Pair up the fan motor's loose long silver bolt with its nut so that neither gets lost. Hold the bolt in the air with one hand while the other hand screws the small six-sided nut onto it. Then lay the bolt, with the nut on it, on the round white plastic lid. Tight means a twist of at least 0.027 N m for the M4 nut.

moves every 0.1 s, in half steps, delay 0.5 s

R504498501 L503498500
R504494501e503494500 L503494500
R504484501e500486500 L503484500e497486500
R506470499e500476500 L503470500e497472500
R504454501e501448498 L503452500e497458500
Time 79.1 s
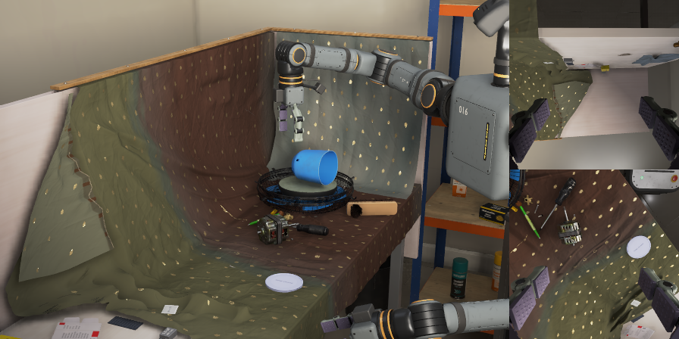C518 R521636747500600500532500405106e590596787 L526689567414538534463498407106e651668577

R506438499e507414498 L503438500e498448499
R504432501e508402496 L503432500e497442498
R504434501e504416498 L503436500e497442500
R504436501e501428498 L501438498e497442500
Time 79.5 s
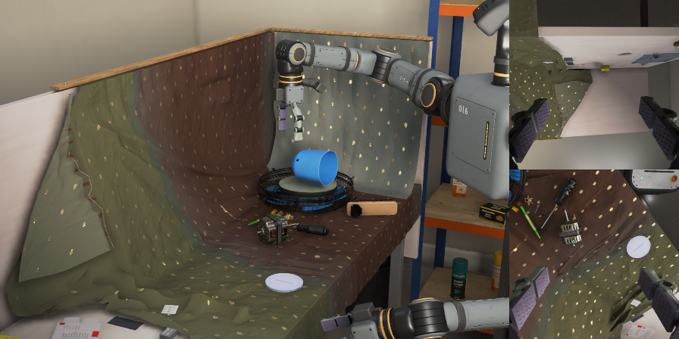C518 R521634747500600500532500405106e590594787 L526687567414538534463499407106e651666577

R504440501e500438500 L501440498e497444500
R504442501e501440498 L500440500e497446500
R504446501e500442500 L503442500e497446500
R506446499e500446500 L503446500e496446502
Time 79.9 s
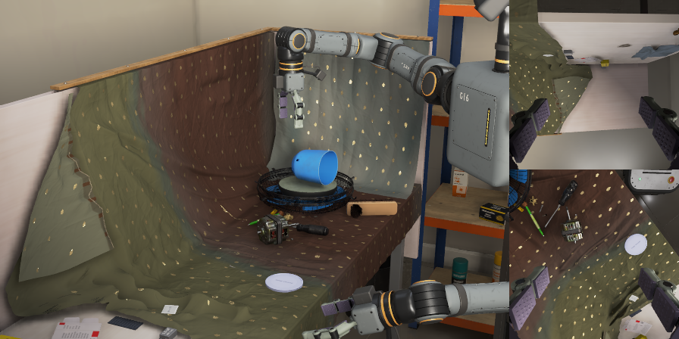C518 R521624747500600500532500405106e591580786 L526677567414539534463499407106e651657577

R506446499e500446500 L503446500e498446503
R506444499e500444500 L503446500e496446502
R504444501e500444500 L503444500e496446502
R504448501e497456500 L503448500e498446503
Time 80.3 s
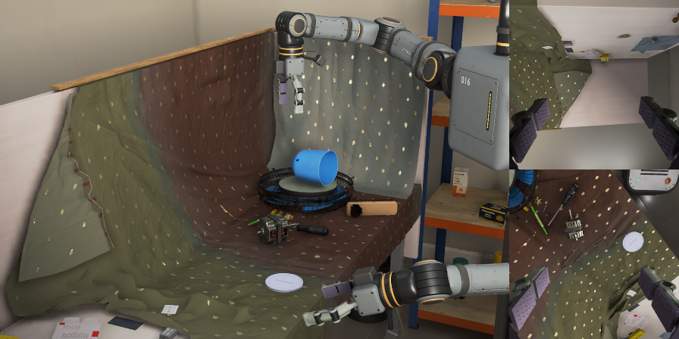C518 R521615747500600500532500405106e591571786 L526667567414539534463499407106e651648577

R504458501e493484502 L503458500e495450506
R504474501e493496502 L503474500e495466506
hold
hold
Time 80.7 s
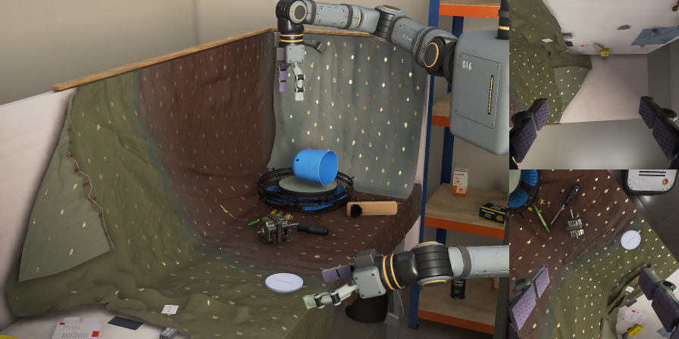C518 R521606747500600500532500405106e591562786 L526659567414539534463499407106e651639577

hold
hold
L503496500
R502504501499500502500
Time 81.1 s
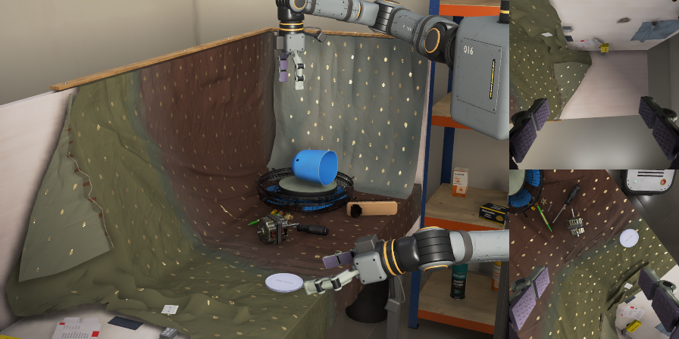C518 R521601747500600500532500405106e590560787 L526653567414538534463498407106e651632577

R487528507496500502500e496514499
R462574518490502503500e491534498
R440630537486504504500e488556498
R432690563485508506500e492584497 Le497500500
R444742596489510507500
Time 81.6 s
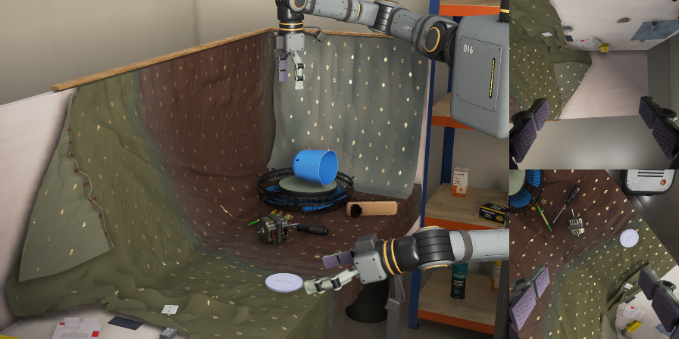C518 R521601747500600500532500405106e590560787 L526653567414539534463498407106e651632577

R476780629497512508500
R523792654506512505500
R568778665516510502500
R597736654521506499500
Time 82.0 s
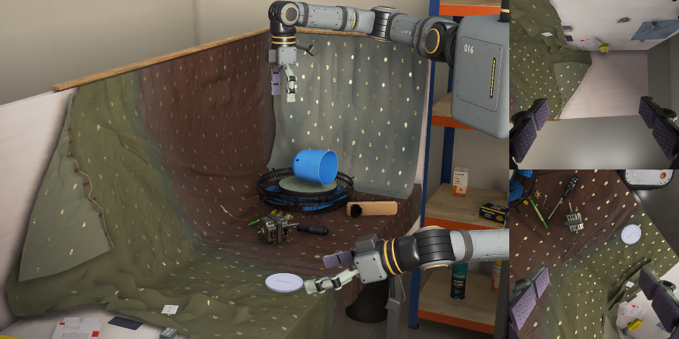C518 R513618751499600493530494405106e588568786 L526653567414538534463499407106e651632577

R600674625521502499500
R574606580
R542550541510500500500
hold
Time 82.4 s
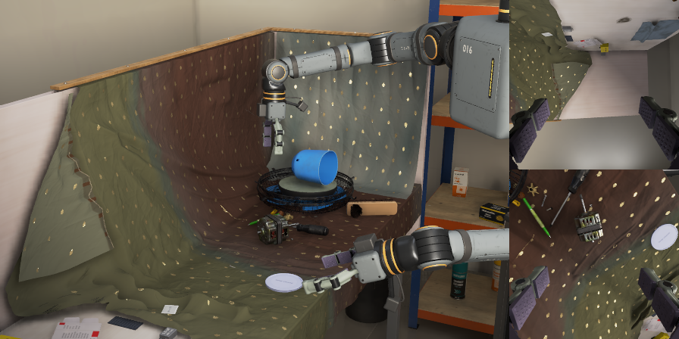C518 R512664773497600493524494403106e593587786 L526653567414539534463498407106e651632577

hold
hold
hold
hold
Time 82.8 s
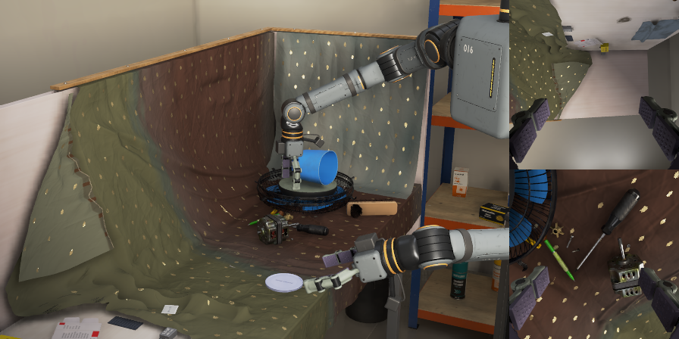C518 R525687790497600501523501403106e599594785 L526653567414538534463498407106e651632577

hold
R504494498
R505492497
hold
hold
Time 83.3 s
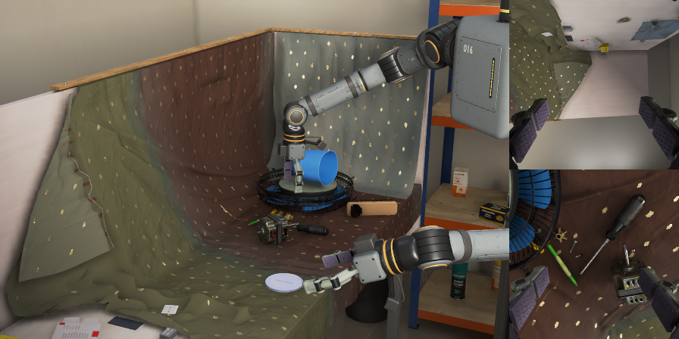C518 R525688790498600502523503403106e599594785 L526653567414539534463498407106e651632577

hold
R503498500500502500460 L503498500499500502475
R498504506499508507460 L500502500493506502500
R493510512499516514460 L494506501483510505460
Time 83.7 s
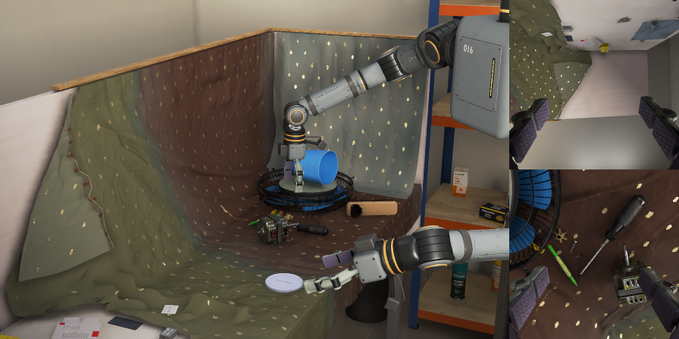C518 R525688790498600502523503403106e599593786 L526653567414539534463498407106e651632577

R487516520498524522460 L490512500472516506460
R483520522498530524460 L486516502464520510460
R481522523497532526460 L485518503460524509460
R480522525497532526460 L485518506458526510460
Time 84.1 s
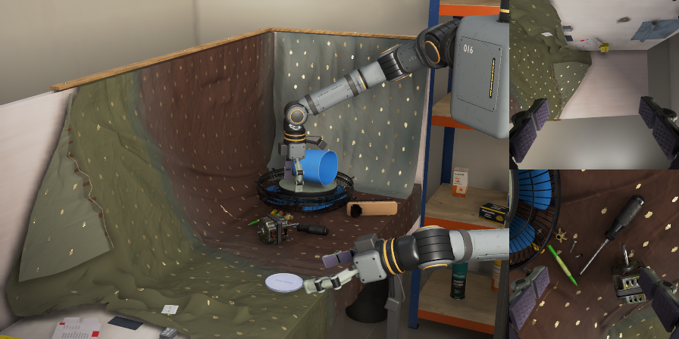C518 R525688790497600502522503402102e599593786 L526653567414538534463497407106e651633577

R480522525499532527464 L485518506458528510460
R480526525499532527500 L485518509461528510469
R482540526499530527500 L485516509461528510500
R484556526498526524500 L486516512461528510500
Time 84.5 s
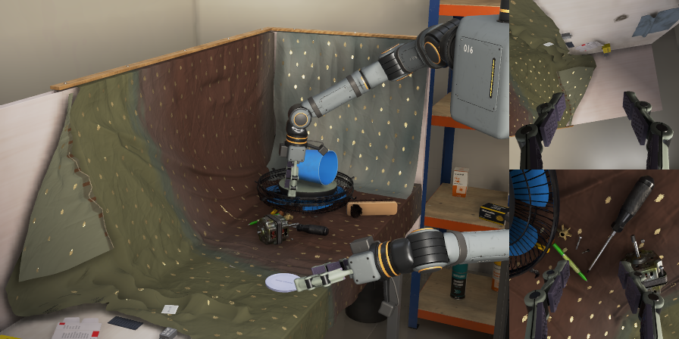C518 R522691794485599503507504400049e600593786 L524656568416541536454480414059e647633579

R490570525498520519500 L486516514461530510500
R494578521500514513500 L485514516463532511500
R497574513 L486514517463532511500
R498562506502504504500 L488512516466530511500
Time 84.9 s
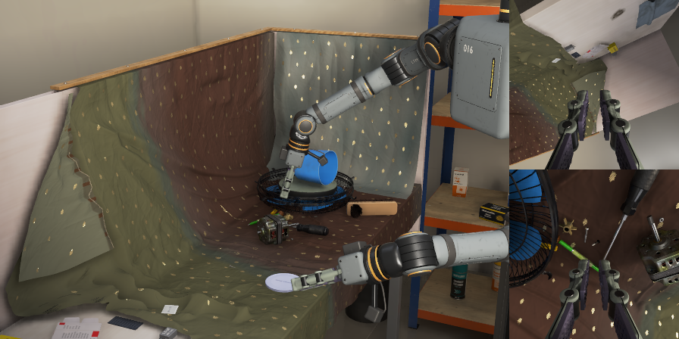C518 R519696798471596505488502401013e603598785 L521659569419544539443459429013e641633580

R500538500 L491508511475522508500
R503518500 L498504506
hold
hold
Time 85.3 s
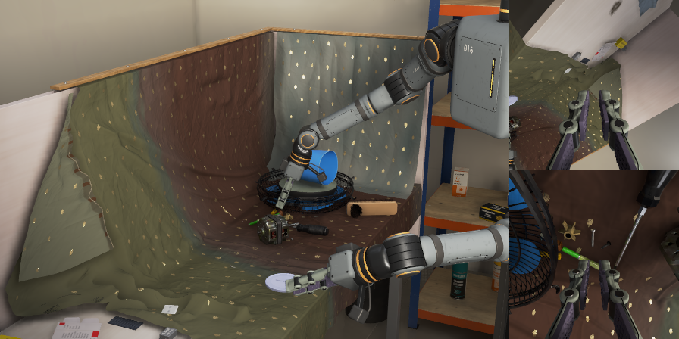C518 R517708802464593507479499402013e603611777 L518662572424548543436442451013e635632582

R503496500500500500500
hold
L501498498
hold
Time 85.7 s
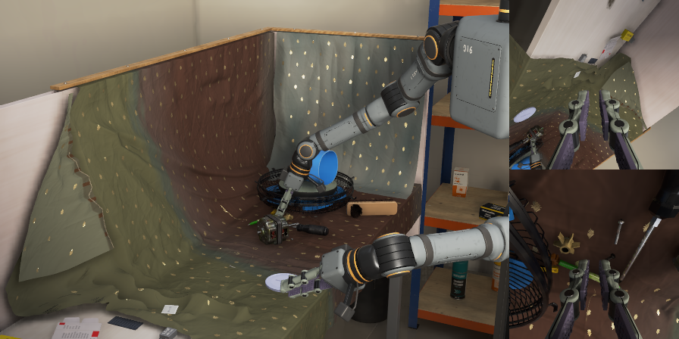C518 R516714802463593508478500402013e601616773 L516663573426550544434434464013e632632583

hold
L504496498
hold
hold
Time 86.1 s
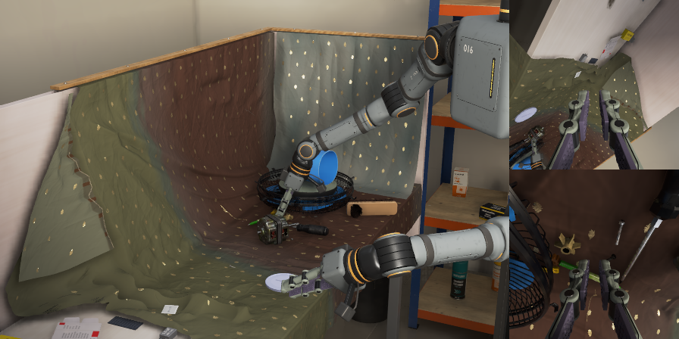C518 R516713802463593508478500402013e601616773 L516663573426550544434435464013e632632583

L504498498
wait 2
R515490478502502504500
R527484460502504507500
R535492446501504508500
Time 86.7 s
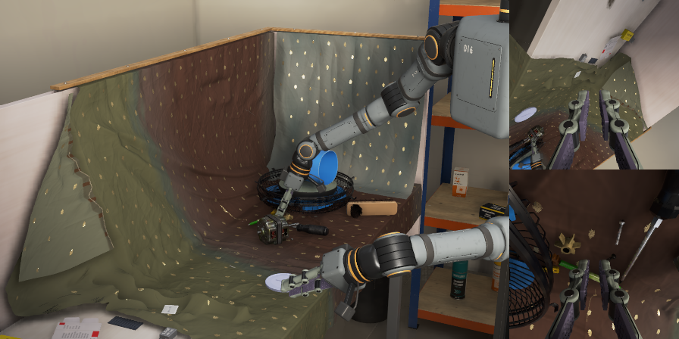C518 R516713803463593508478500402013e601616773 L517663573426550544434435464013e633632583

R533502449501504508500
R523508465
L501498498
hold
R502500497
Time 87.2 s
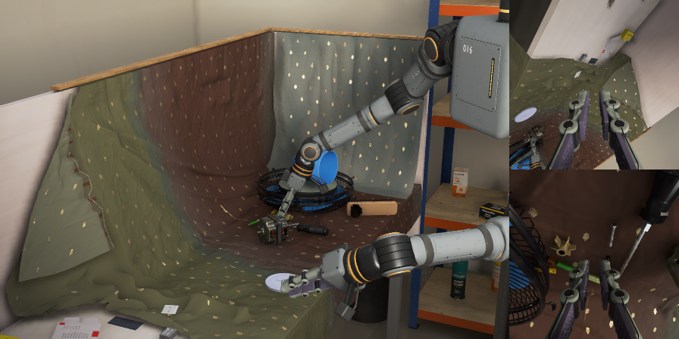C518 R519712798461592510476500403013e607613776 L517663573426550544434435464013e633632583

hold
hold
hold
R503502500
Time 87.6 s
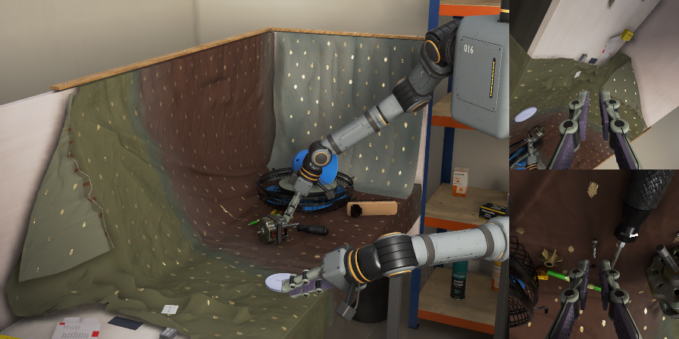C518 R522713794459591511475500403013e610613777 L517663573426550544434435464013e633632583

R503506500
R503508500
R503508500
R503506500
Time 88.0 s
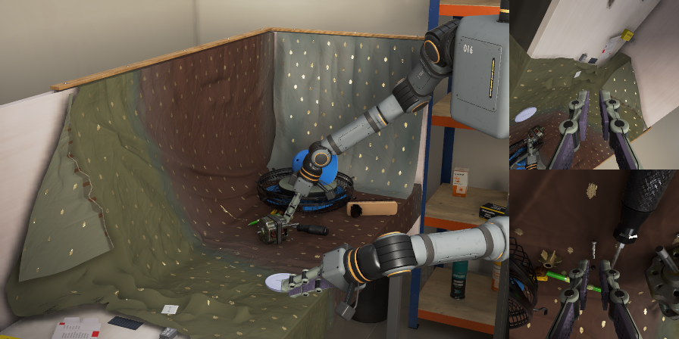C518 R522714794459591510475500403013e610613777 L517663573426550544434435464013e633632583

R503506500
R503506500
R503506500
R501506498
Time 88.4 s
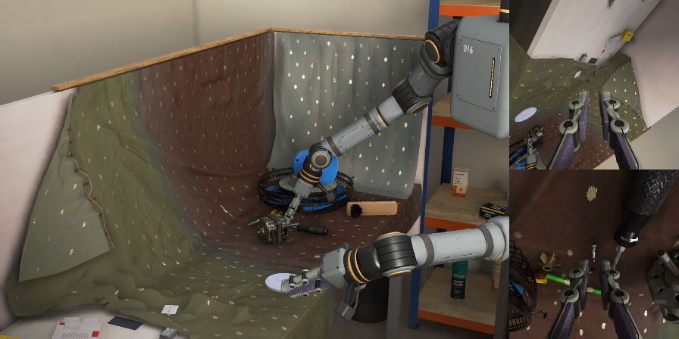C518 R522715794459591510475500403013e610615776 L517663573426550544434435464013e633632583

R501506498
R501506498
R503506500
R503506500
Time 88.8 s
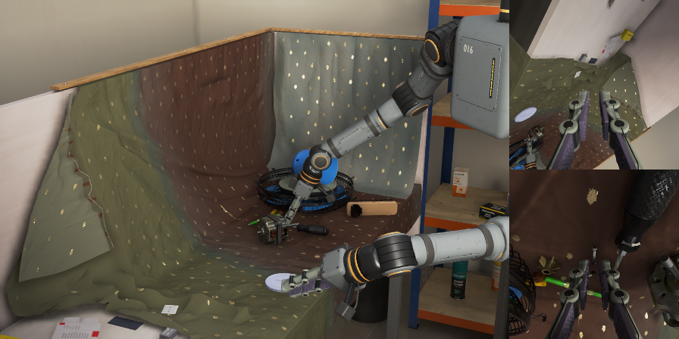C518 R522717794459591510475500403013e609616775 L517663573426550544434435464013e633632583

R503498500
hold
hold
hold
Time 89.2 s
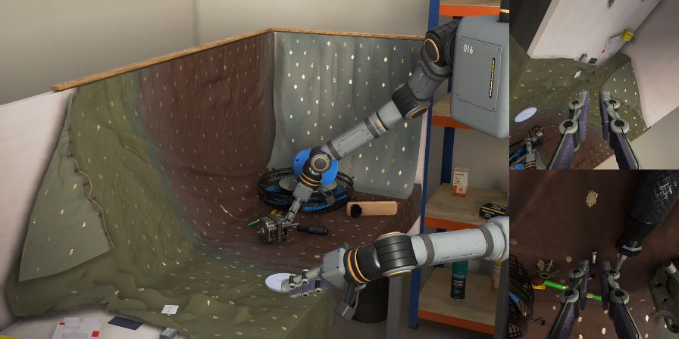C518 R522718794459591510475500403013e609617774 L517663573426550544434435464013e633632583

hold
hold
R503498500500500500494
R503498500500500500494
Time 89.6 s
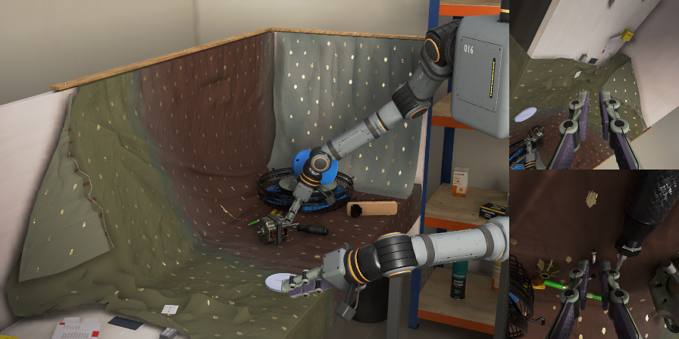C518 R522718794459591510475500403013e609617774 L517663573426550544434435464013e633632583

R503498500500500500494
hold
R501496498500500500495
hold
hold
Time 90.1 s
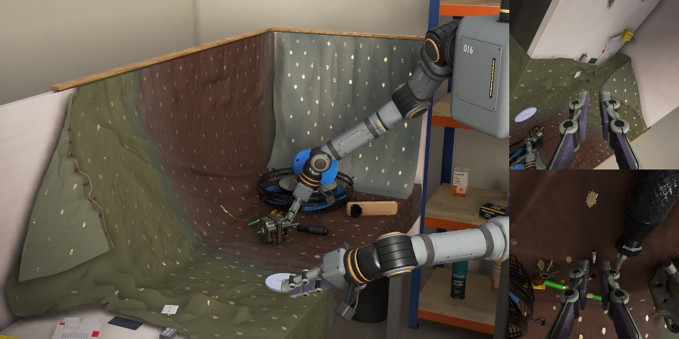C518 R522718794459591510475500403012e609617774 L517663573426550544434435464013e633632583

hold
hold
hold
hold
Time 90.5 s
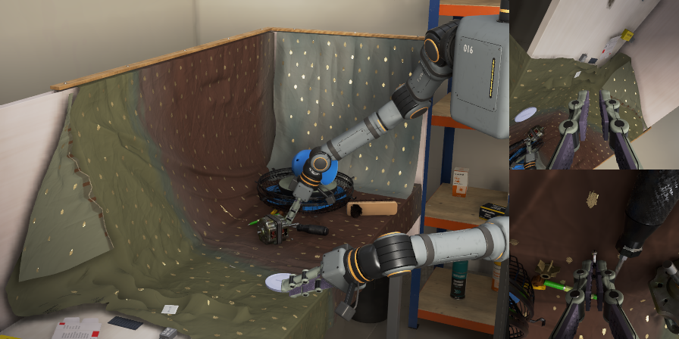C518 R522718794459591510475500403003e609617774 L517663573426550544434435464013e633632583

hold
R503468500 L500500503493506502500
R503438500499502502500 L495502509487514507500
R501406493497508500500 L492504514477522510500
R499396482491516498500 L488506518472528513500
R498412468485528496500 L488506521468532515500
